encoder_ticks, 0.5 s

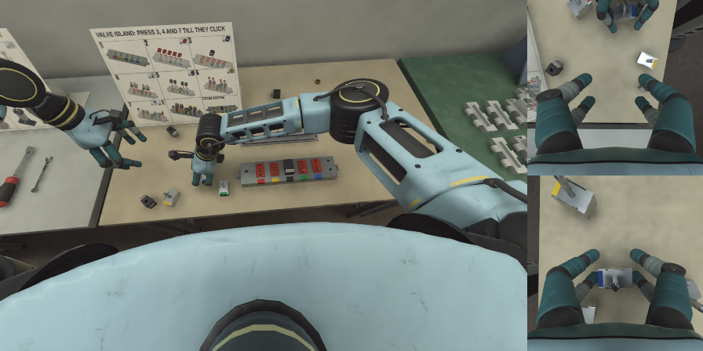R joints 76 -2 -103 82 -97 51 -101, 366 186 32, -5 42 -90, 99 11 0, 39, tips 19 -28 131, 19 27 131, -19 31 132, -19 -31 132. L joints 69 87 -68 120 100 -84 32, 388 320 164, 0 -22 -98, -100 0 0, 61, tips 19 38 131, 19 -38 131, -19 -38 131, -19 39 131. Torso joints 715. Base. Camera 112 -3 571, 39 -4 -92, -9 -100 0
2917,2028,872,2987,941,2626,898,39,19,-28,131,19,27,131,-19,31,132,-19,-31,132,2828,3034,1269,3410,3181,1097,2412,61,19,38,131,19,-38,131,-19,-38,131,-19,39,131,715,0,0,2048

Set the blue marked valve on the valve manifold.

3030,2244,905,3248,983,2669,947,40,19,-28,131,19,28,131,-19,20,130,-19,-21,130,2832,3033,1272,3411,3184,1091,2414,61,19,38,131,19,-39,131,-19,-38,131,-19,39,131,712,0,0,2048
